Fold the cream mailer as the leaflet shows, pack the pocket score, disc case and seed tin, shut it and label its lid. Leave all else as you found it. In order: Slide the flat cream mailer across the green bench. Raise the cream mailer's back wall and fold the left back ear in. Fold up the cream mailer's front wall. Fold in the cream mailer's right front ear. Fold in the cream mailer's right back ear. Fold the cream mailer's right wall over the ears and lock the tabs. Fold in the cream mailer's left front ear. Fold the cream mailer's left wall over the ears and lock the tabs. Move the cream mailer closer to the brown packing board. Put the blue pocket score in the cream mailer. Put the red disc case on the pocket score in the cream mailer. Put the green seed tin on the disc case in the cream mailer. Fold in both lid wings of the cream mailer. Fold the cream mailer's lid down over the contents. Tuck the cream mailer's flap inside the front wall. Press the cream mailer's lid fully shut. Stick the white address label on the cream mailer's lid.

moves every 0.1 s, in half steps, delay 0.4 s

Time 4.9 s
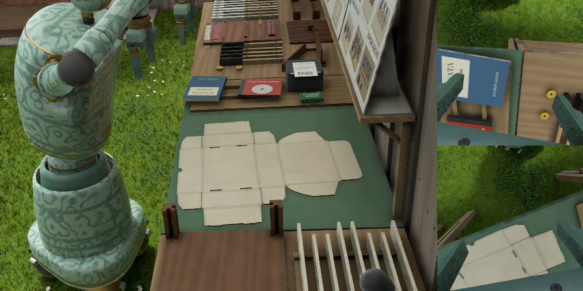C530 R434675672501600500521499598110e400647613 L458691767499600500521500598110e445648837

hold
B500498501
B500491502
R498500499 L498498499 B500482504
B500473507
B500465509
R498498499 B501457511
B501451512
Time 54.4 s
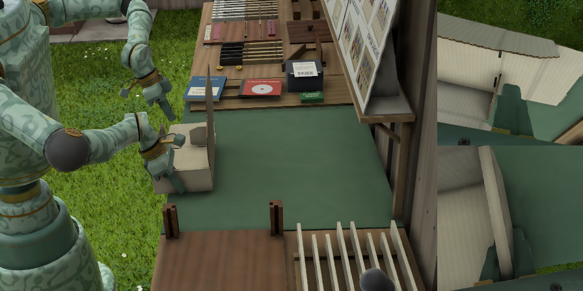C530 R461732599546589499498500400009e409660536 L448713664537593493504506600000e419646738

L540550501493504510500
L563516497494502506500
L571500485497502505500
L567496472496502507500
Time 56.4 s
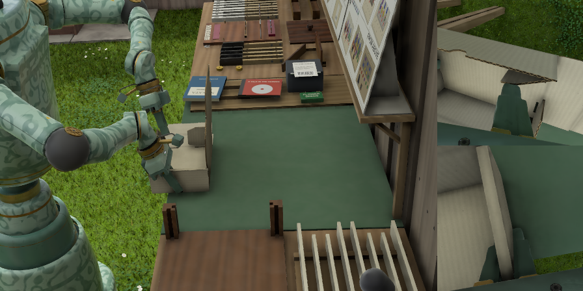C530 R459732600543590498497500400009e409660537 L446716647528592471515526595000e421651734

L474546558494504469500
L472570535493504471500e432550534
L475582521493504471500e444558516
L480586512494504469500e451564503
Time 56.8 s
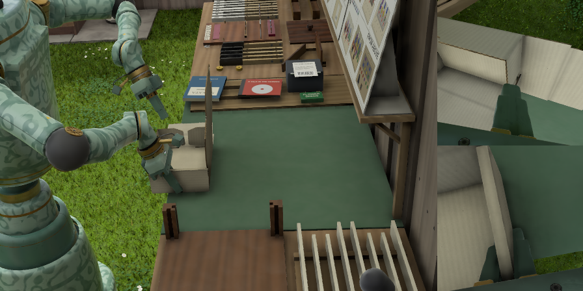C530 R459732600543590498496500400009e409660537 L444712666549579463525528593000e401655758

L490590506494504469500e460566490
L497584501494504472500e469564481
L500554500495502484500e482542486
hold
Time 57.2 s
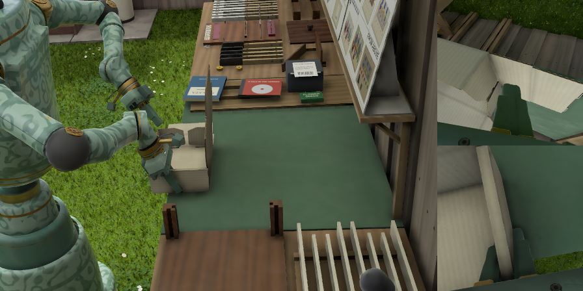C530 R459733600543590498496500400009e409660537 L438725673562567458532527591000e390663763

hold
L503500499501500498500
hold
hold
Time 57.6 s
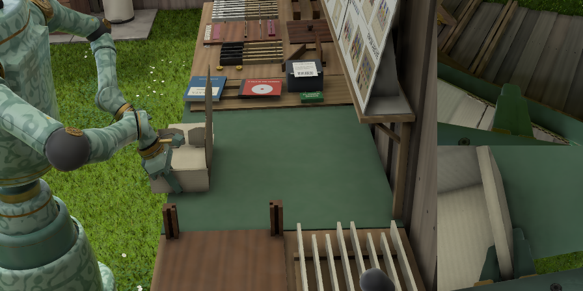C530 R459733600543590498496500400009e409660537 L436742674571553454539524589000e384675760

L539510478
L572512461
L562478472499498502500e543494475
L534436491e529464504
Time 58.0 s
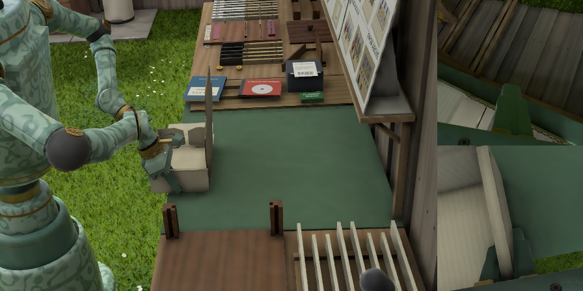C530 R459733600543590498496500400009e409660537 L437742674572552454539524589000e384676760

L515416490500494504500
L509414475499492511500
L512424461499488520500
L514438456499482527500e557476465
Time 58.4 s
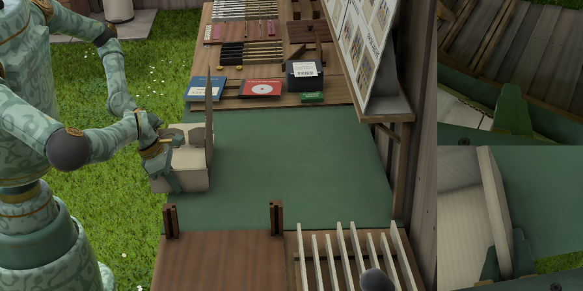C530 R459733600543590498496500400009e409660537 L447741669572552454539524589000e390677755

L521440468499480531500e559464466
L535436485499480531500e554452474
L547436493498482530500e549446476
L551444493498482529500e546446472
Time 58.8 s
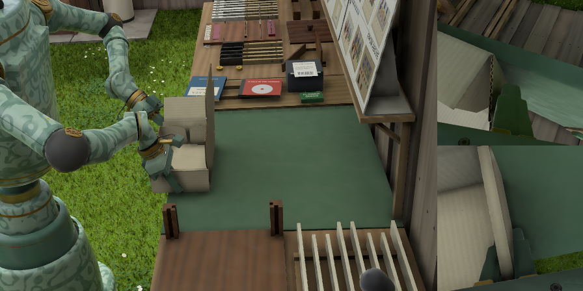C530 R459732600543590499495502400009e409661537 L450725664570558458531528591000e396670755

L543462478510488519500
L531484462522496505512
L517508464530500500500
L506524472532500499527
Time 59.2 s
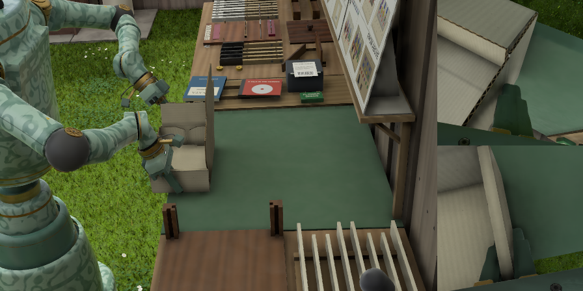C530 R459732600543590499495501400009e409660537 L456712660561572467511533594000e408661748

L503532481532500499500
L500538487530500498516
L500544491519500499500
L498550495507500499503
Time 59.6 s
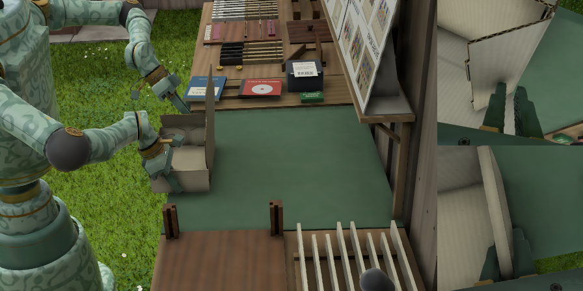C530 R459732599543590498494500400009e409660537 L463708655556581481504520598012e419655736

L500554500
L499556502e494524494
L500550504
L500542509500500500491
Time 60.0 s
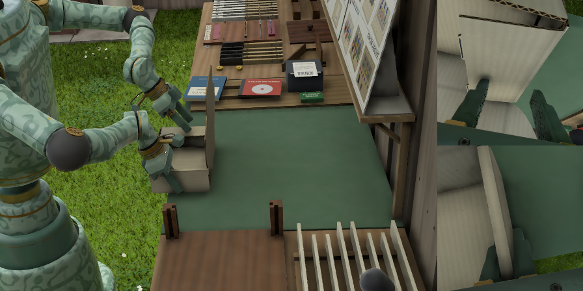C530 R459733599543590498495500400009e410660537 L463717652557582498504500600055e423659723

L501528514
L503514520500500500474
L504506522
L506506523502500501490
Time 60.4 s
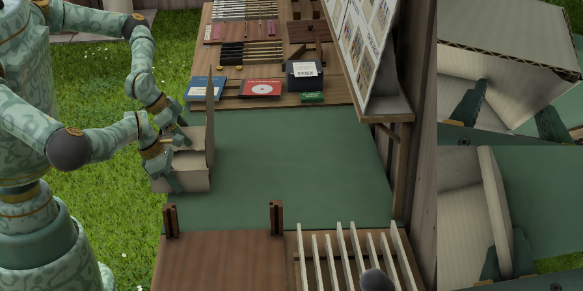C530 R459733599543590498495500400009e410660537 L463726652557582498504500600055e422663723

L507504526
L507502526
L508502524
hold
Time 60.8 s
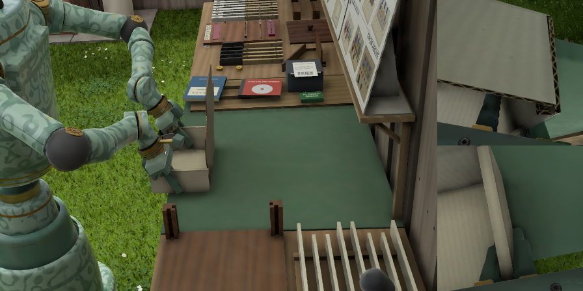C530 R459733600543590498495500400009e410660537 L463730655557582496504502600020e420664726

hold
hold
hold
L507500513502500501500
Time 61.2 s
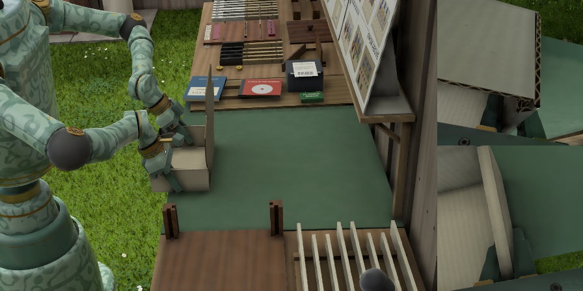C530 R459733601543590498495500400009e410661538 L463730658557582496505501600015e419664729

L506500514503502499500
L506508514
L505516516
L504524518504500500500
L503532520506500501500
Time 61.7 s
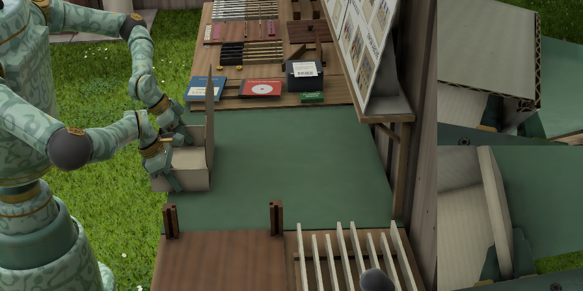C530 R459733601543590498495500400009e410661538 L464730658557582496505501600015e419664729

L502536522506498501500
L501536523507498499500
L501534523
hold
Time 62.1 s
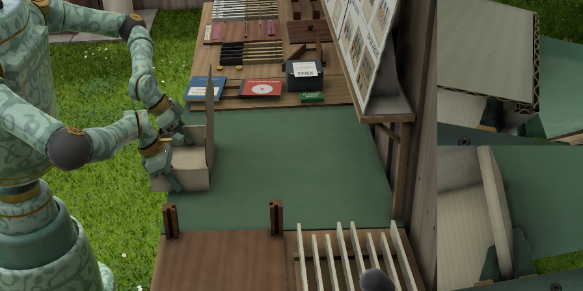C530 R459733601543590498495500400009e410661538 L464731658557582497506500600015e419664729

hold
R498506495499498497500 L503514508503498499500e501498498
R498500499499500493500 L503496495500500500500
R498498499499500493500 L504494493499500497500
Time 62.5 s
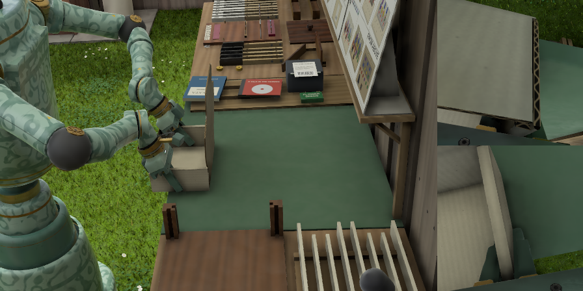C530 R459733601543590498495500400009e410661538 L463732659557582497506499600015e419665728

L503494495
hold
hold
L500498500500500500500
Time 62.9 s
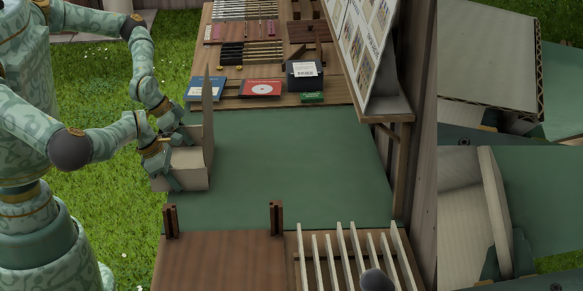C530 R459732601545589497494500400009e410661538 L463732658556583496506500600014e419664728

hold
L500498500500500500492
hold
hold
hold
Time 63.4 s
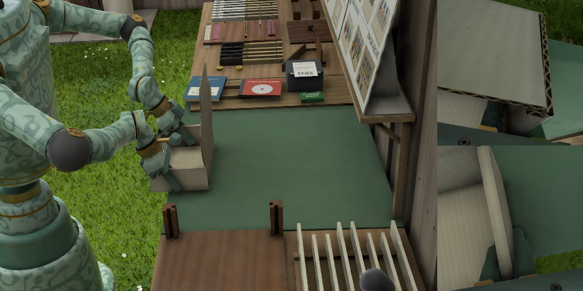C530 R459732601546589497495500400009e410661538 L464731658557582497506500600014e420664728

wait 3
R499492493 L497492492
R499480481 L497482480
R499478459500498500500 L495480459500498500500
R498488436 L493488435
R496496421 L494496422
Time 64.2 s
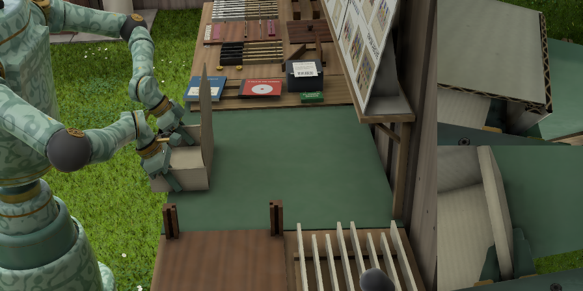C530 R459732601546589497495500400009e409661538 L464731658557582497506500600009e420664728

R496496418 L494498418e514506422
R497496419500498500500 L494496418500500500500e511502420
R499496420 L495496420e505504421
R497496442 L495498441500500500500
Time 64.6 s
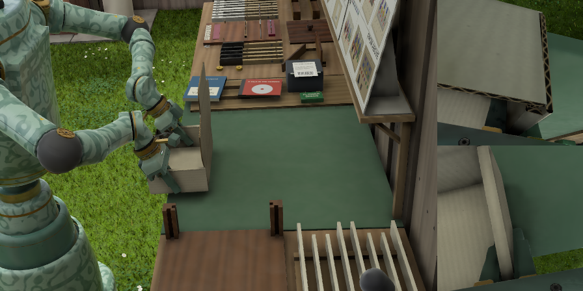C530 R459729592546589498496500400009e405658530 L463728649557582497504500600009e422664720

R498498474 L496498473
hold
R501498503498500499500
R499498502
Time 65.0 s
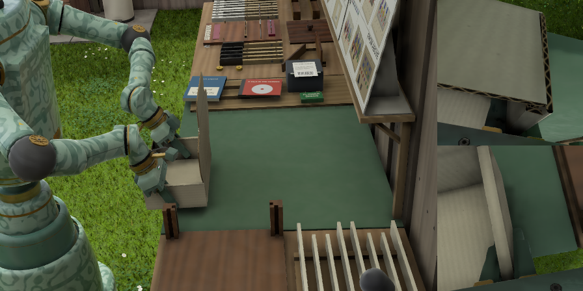C530 R458728574546589499497500400009e395654519 L462727631557582498503500600009e424666703

hold
B501501500
B503504500
B506509500
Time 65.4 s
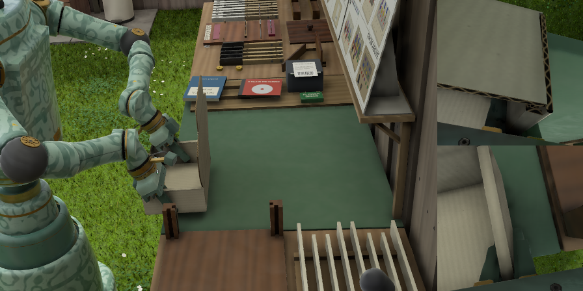C530 R458728571546589499497500400009e393653517 L462727628557582498503500600009e424666700

B509513500
B512517500
B515521499
B518524499
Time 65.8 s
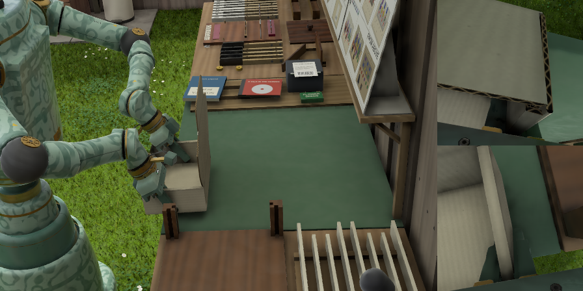C530 R458728571546589499497500400009e393653518 L462727628557582498503500600009e425666700

B520527499
B522530500
B523533499
B524534499
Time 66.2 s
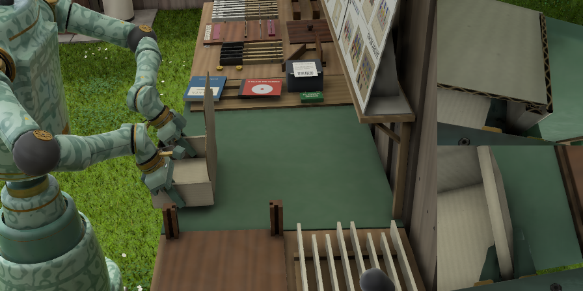C530 R463728578546589498497500400009e398653525 L467727635557582498503500600009e430666707

B526535499
B526536500
B526537499
B526536499
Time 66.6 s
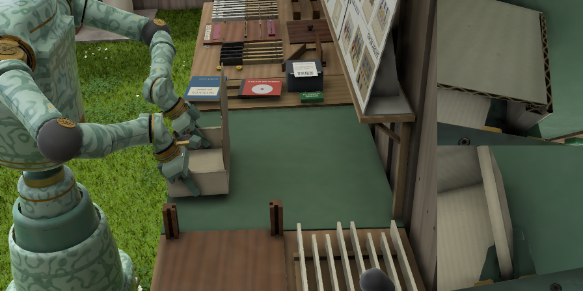C530 R473728591546589498497500400009e408653537 L477727648557582498504500600009e440666720

B526535499
B524533499
B523532499
B521529500
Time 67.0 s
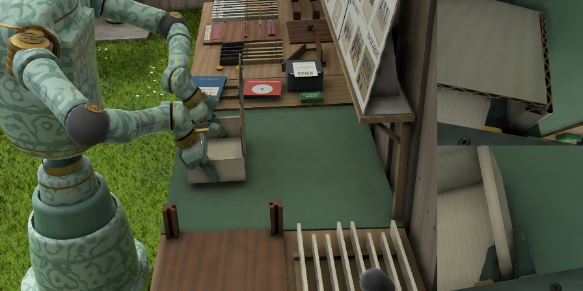C530 R486728608546589498496500400009e422653556 L491727664557582498504500600009e455666738

B519526500
B517523499
B514520499
B511516500
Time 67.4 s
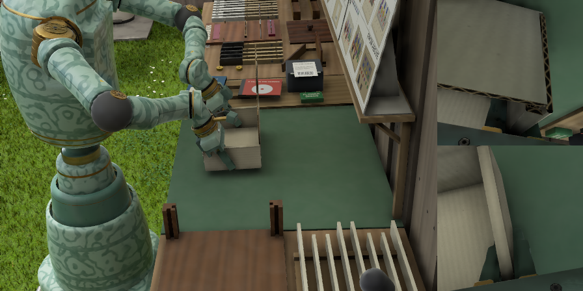C530 R496728619546589498496500400009e430653566 L500727676557582498504500600009e463666749

B508512500
B506508500
hold
hold
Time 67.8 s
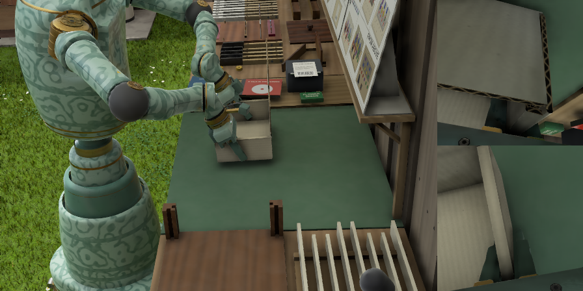C530 R505728630546589498496500400009e439653578 L509727687557582497504500600009e473666760

hold
hold
hold
R500514500 L500514500500500500500
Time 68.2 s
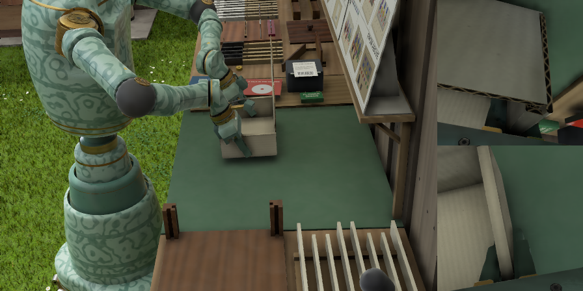C530 R507728633546589498496500400009e441653580 L511727690557582497504500600009e474666762

R498526499 L498528499
R497522501 L497524501
R499510502500500500521 L499512502500500500521
R499506502
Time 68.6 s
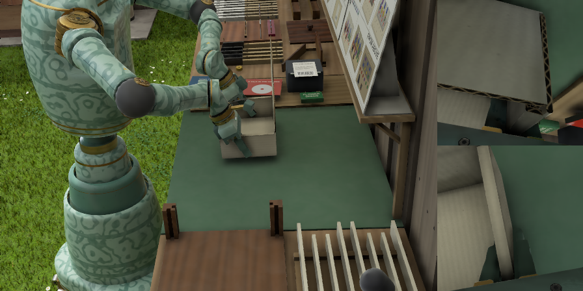C530 R507728633546589498496500400009e441653580 L511727690557582497504500600009e474666762

hold
hold
R496498498 L497494501
R480462499500502500500 L477464501502502505500
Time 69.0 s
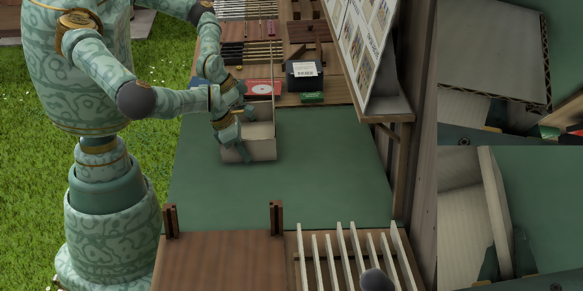C530 R507732633546589498496500400027e441655581 L511731690556583497504500600018e473668762

R460422499501504503500 L453430503502502513500e515462515
R448400504500504504500 L439412504501502516500e519448512
R445406514499504506510 L438414510502502517510
R451438546501504507500 L449438541503502520500
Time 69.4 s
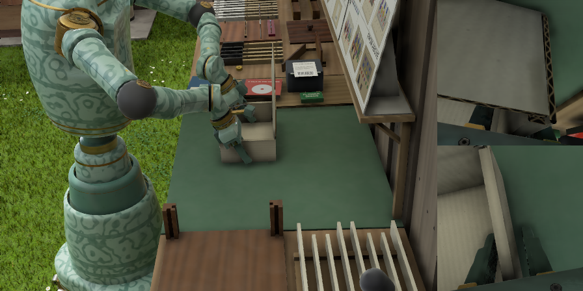C530 R506732633545589498496500400030e441655581 L510731690556583497504500600030e473668762

R456470583500504509500 L460466576503502520500
R459488603500504509500 L468486599501502519500
R459496607501504507500 L472496605501504519500
R458498605501504507500e583496582 L472498605504504518500
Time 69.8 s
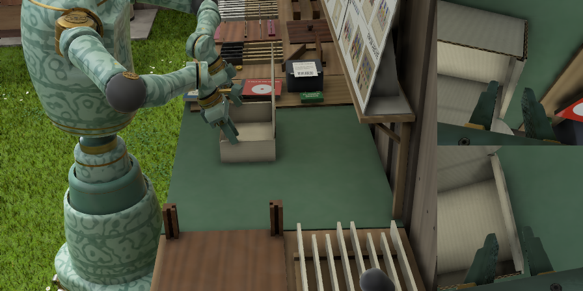C530 R496714634542591497493500400040e437647576 L499715691547588497507500600030e477659765

R459498603501502507500 L474498606504502518500
R461498604501504507500 L474500606502502517500
R460500606501504507500 L474500606502502517500
R460500606501504507500 L474500606501502519500
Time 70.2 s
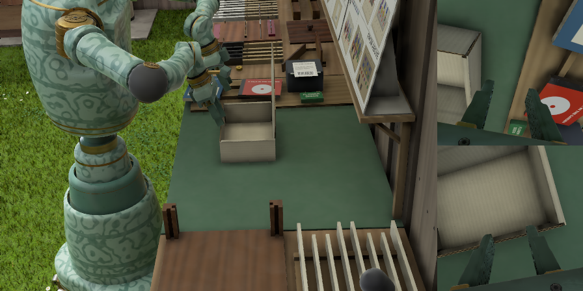C530 R487710655537593497490501400040e451646587 L492711710535594497509500600040e475655784

R463498600501504507500 L474500606503502520500
R468498582502502505500 L474500604504504518500
R475500564502502505500 L473498603502504517500
R479500552 L472500605503502520500
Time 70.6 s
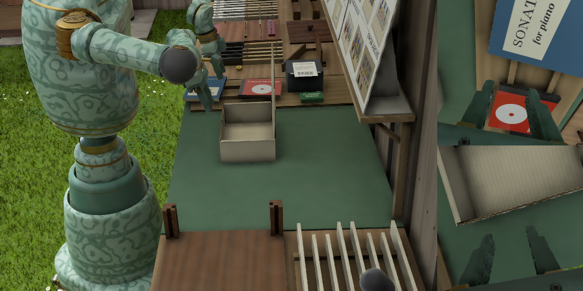C530 R479710677532595496488500401040e467645608 L486711732523597498511500599040e466652805

R481504553501500503500 L475506602503502520500
R483530559501500503500 L481532587502502513500
R484554557501502503500 L488552566502502505500
R490540536 L494540537
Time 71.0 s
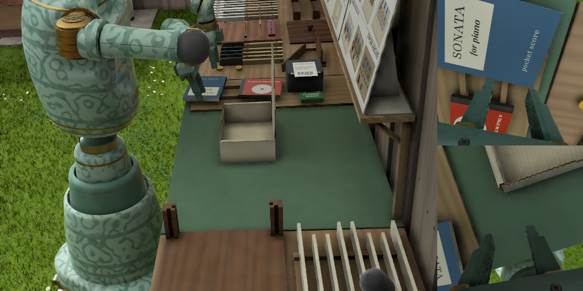C530 R472710696528596495485500401040e473643629 L481711754510599498514500599040e450649823

R496514512 L498514512502500501500
hold
hold
hold
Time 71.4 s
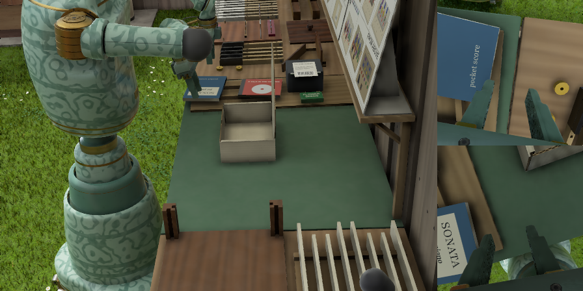C530 R468716708526597495484499401040e474648643 L477717773500600499516501599040e436648832

hold
R498498499 L498498499
R496498498 L496496498
hold
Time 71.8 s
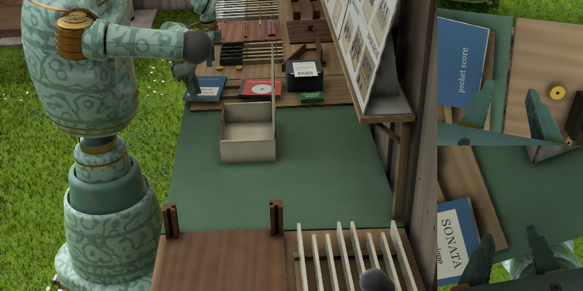C530 R468718709526597495484500401040e474649644 L477719775500600500516500599040e435648833

hold
hold
R506534506e492538498 L504534500
R512564511502498501500e486562501 L510566498
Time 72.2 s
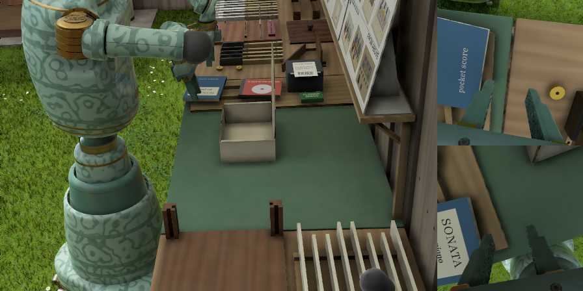C530 R467718709526597496484500401040e474649644 L476719775500600500516500599040e435648833

R510554515 L507556490
R506528519 L499526484
R502508522501500498500 L495506479
R500498521 L495498479
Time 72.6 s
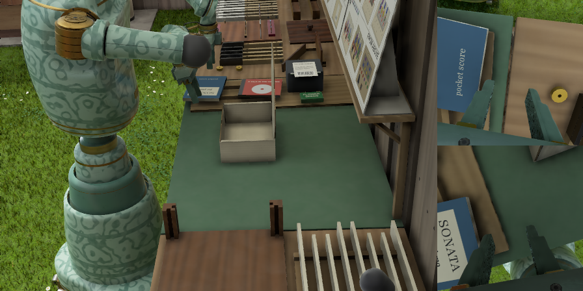C530 R469725711525597496484500401040e472656644 L477726775500600500516500599040e437651831

R502476513 L497476485
R500454509 L497454489
R500442509 L497444489
R498442508 L497442489
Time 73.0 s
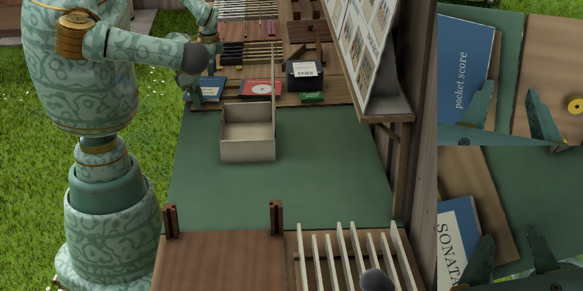C530 R470728714525597496485500401039e471659647 L477729771500600500516500599039e439653830

R501442507 L497442489
R501446507 L497446489
R501464507 L497466489
hold
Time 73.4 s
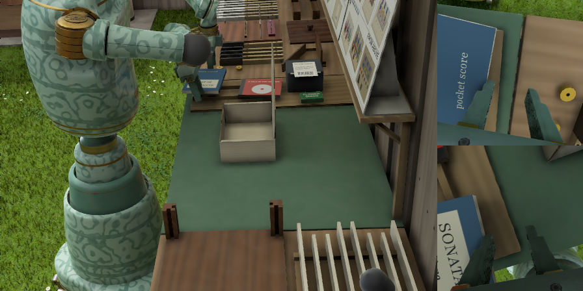C530 R470720714525597495484499401039e473653648 L477720771500600502516498599039e439650830

R500494509
hold
hold
R517496468503498499500 L510496451496498500500
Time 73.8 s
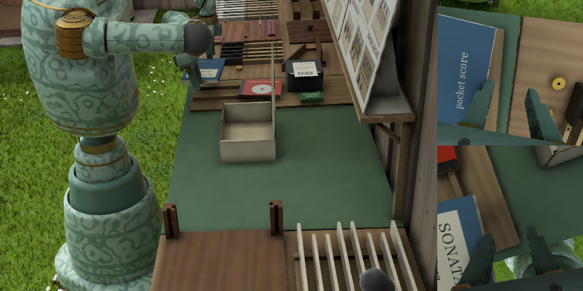C530 R470711714525597495484499401039e474645648 L477712771500600502516498599039e439647831

R535498430503496499500e499512411 L524496411496496500500
R543498410504496500500 L532496392496496500500
R542498411504496500500 L531496394496496500500
R539496417503496499500 L531496399
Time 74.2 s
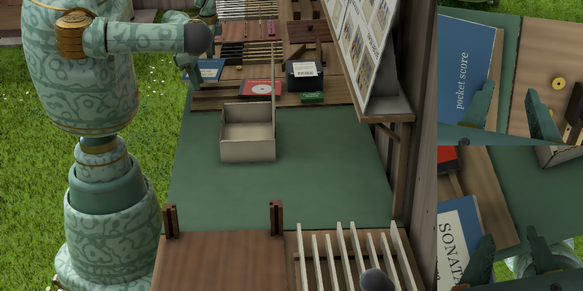C530 R470711714525597495485499401039e474645648 L478712771500600502515498599039e439647831

R539496417503494499500 L531496399496498500500
R541498413 L530498396496496500500
R541498413504496500500 L531496394
R540496415503496499500 L530496396494498499500
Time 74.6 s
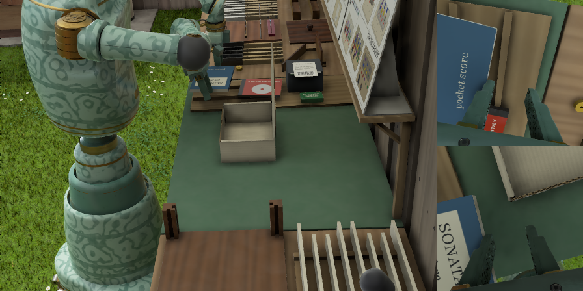C530 R479711694526597496487499401039e473646628 L485712751500600502512498599039e455649819

R540496415503494499500 L530496396494496499500
R539498417 L530496396496496500500
R540498415503496499500 L531494394496498500500
R540496415503496499500 L530494396494498499500
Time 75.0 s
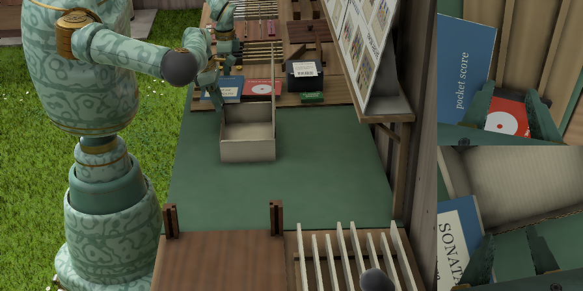C530 R488711673526597497490499401039e465647607 L493712731500600502510498600039e469650801

R539496417503494499500 L530496396494496499500e514512401
R539498417 L532498397496496500500
R539506421504496500500 L529504402496496500500
R526534450 L519532431
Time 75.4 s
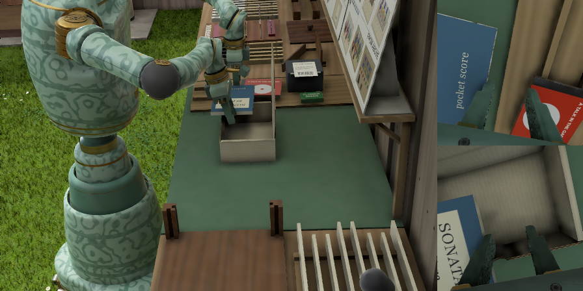C530 R497711653526597497493499400039e455648591 L500712711500600502507498600039e477650781

R511564483 L509562462
R505574503 L503576481
R504570509 L501570489
R501552512 L498550490
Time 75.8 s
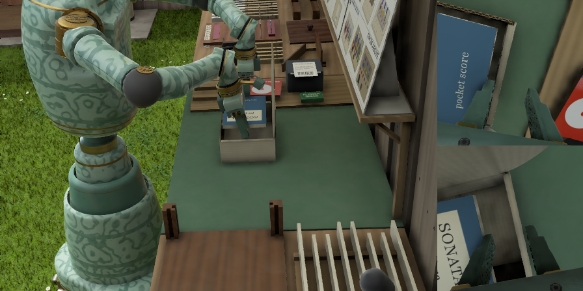C530 R506713634525597498495499400039e446648582 L507713692499600502504498600039e478651759

R501534512 L498532490
R502524513 L501524489
R503520511503498499500 L502522492
R502512501 L502512501
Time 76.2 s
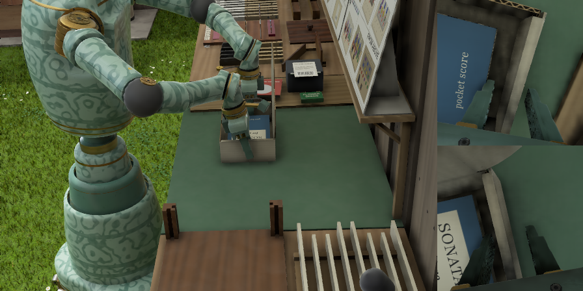C530 R508730632525597498495499400039e445656584 L508730690499600502503498600039e475662752

R497510492 L500502509
R498510490 L500502509
L502500505
hold
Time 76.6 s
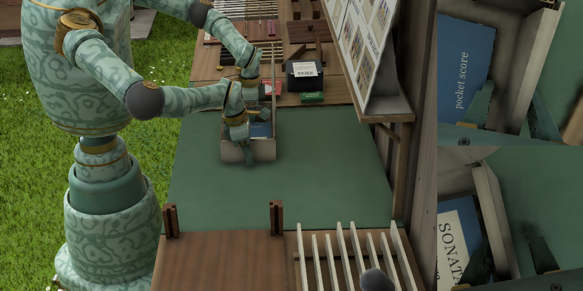C530 R508733632526597498495499400039e445658585 L509734690500600501504499600039e474664751

R498508495
hold
hold
R487464495498502499500 L500454500500502500500
